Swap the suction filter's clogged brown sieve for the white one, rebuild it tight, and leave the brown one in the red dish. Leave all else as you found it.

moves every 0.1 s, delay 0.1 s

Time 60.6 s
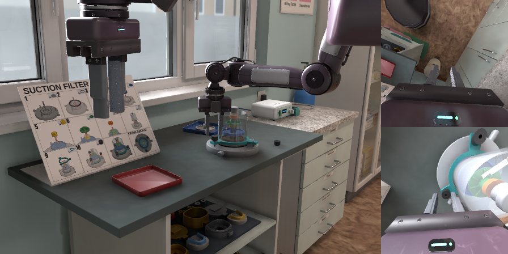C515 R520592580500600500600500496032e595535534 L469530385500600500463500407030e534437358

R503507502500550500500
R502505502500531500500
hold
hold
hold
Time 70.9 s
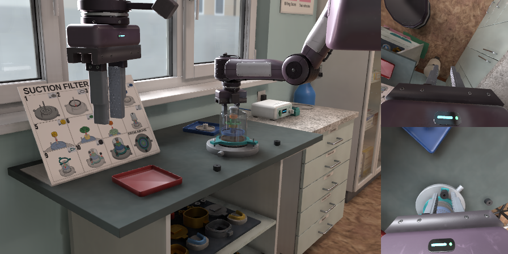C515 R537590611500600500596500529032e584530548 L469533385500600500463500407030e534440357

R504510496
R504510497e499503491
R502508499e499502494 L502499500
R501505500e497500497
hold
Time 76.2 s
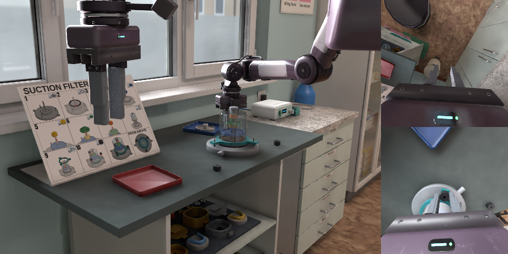C515 R538595610500600500594500535029e596531556 L469533385500600500463500407030e534440357

R501500500
hold
R501499500500504500500
R501495501500523500500
R501492502500544501500
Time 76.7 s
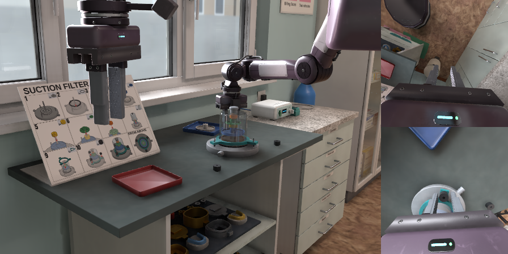C515 R538595611500600500595500533032e596531556 L469533386500600500463500407030e534440358

R501493502500553500500
R501496502500553500500
R501497502500553500500
R502499501500554499500
R502500500500554499500
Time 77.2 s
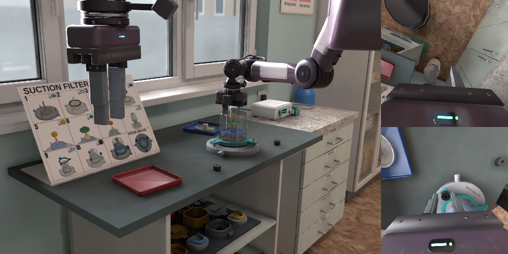C515 R538592612500600500574500433032e594534547 L469533385500600500463500407030e534440358

R501500500501553500500
R501499500501553500500
R501499500500553500500
R501500500500554500500
R501500501500554500500
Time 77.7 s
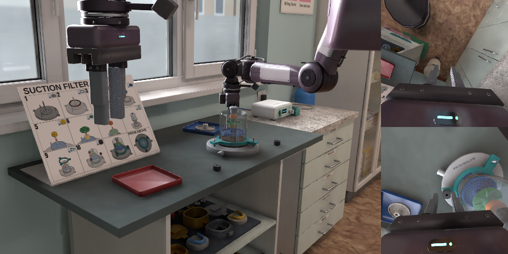C515 R538592612500600500490500401032e596536543 L469533385500600500463500407030e534440358

R501500501500553500500
R501500500500553499500
R502500500500553499500
R502499500500553500500
R501499500500554500500
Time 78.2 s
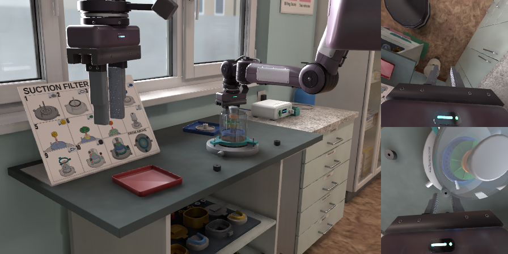C515 R538592612501600500409501459032e596536542 L469533385500600500463500407030e534440358

R501500500500554500500
R501500501500553500500
R501499501500553500500
R501499500500554500500
R501500500500554499500
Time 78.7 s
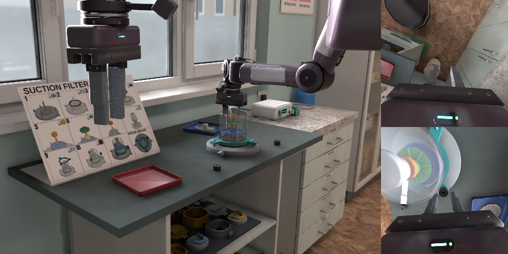C515 R538592612500600500419500558032e593535543 L469533385500600500463500407030e534440358

R501500500500553499500
R501499501500553500500
R501499500500554500500
R501500499500554499500
R501501499500553499500e490496501
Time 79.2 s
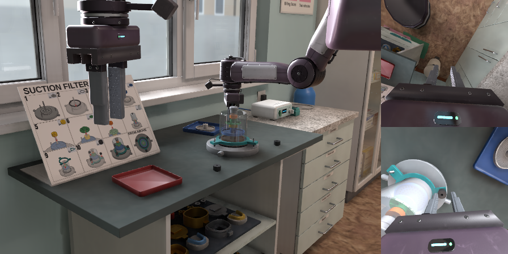C515 R538592612500600500511501599032e587532546 L469533385500600500463500407030e534440358

R502502498500553500500e498500498
R502505497500554500500e495499495
R501507497500550500500e490497494
R501505498500530500500e491497497
R501501500500510500500e496499500
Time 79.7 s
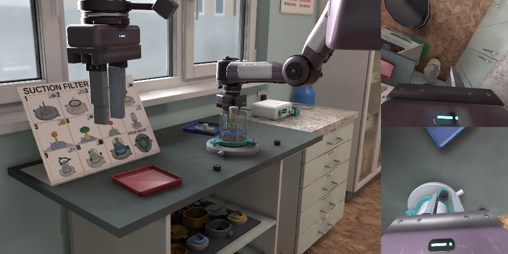C515 R538594610500600500590501543032e583531544 L469533385500600500463500407030e534440357

hold
hold
R502500500500499500480
hold
R501500500500500500500
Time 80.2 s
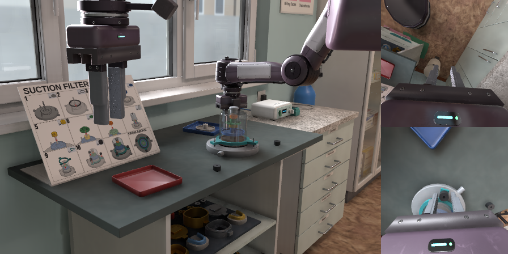C515 R538595610500600500594500535032e582531544 L469533385500600500463500407030e534440357

hold
hold
hold
R502499501500497500500
R502499501500478500500
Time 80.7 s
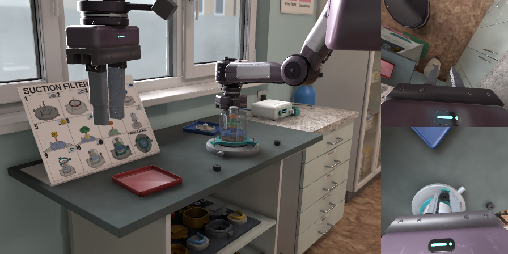C515 R538595610500600500593500536024e582531544 L469533385500600500463500407030e534440357

R502499501500459500500
R502499502500451500500
R502499502500449500500
R502499502500449500500
R502499502500448500500
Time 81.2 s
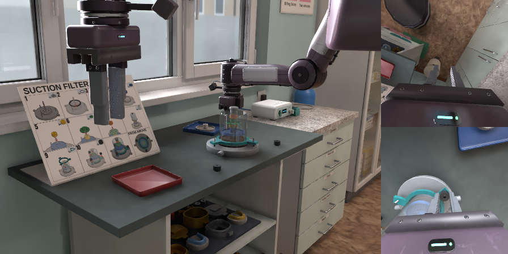C515 R538595610500600500548500588024e588534543 L469533385500600500463500407030e534440357

R502499502500448501500
R502499502500449501500
R502499502500449500500
R502499502500449500500
R502499502500449500500
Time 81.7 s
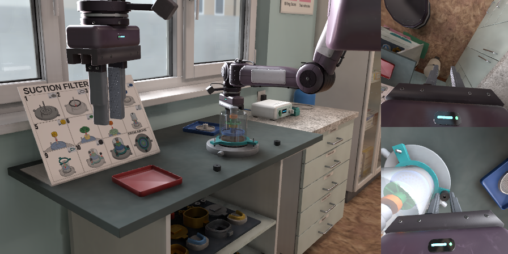C515 R538595610500600500445500583024e594536541 L469533385500600500463500407030e534440358

R502499502500449500500
R502499502500449500500
R502499502500449500500
R502499502500448500500
R502499502501448500500
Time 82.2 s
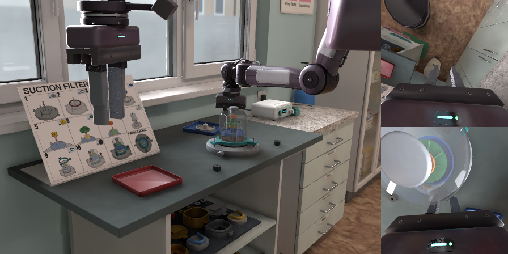C515 R538595610500600500401500510024e596537541 L469533385500600500463500407030e534440358

R502499502500449501500
R502499502500449501500
R502499502500449500500
R502499502500449500500
R502499502500448501500e498495513
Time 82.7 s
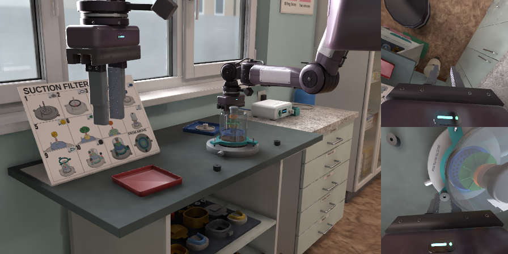C515 R538594610501600500444500417024e596536543 L469533385500600500463500407030e534440358

R502499502500448501500
R502499502500449500500
R502499502500449500500
R502499502500449500500
R502499502500449500500
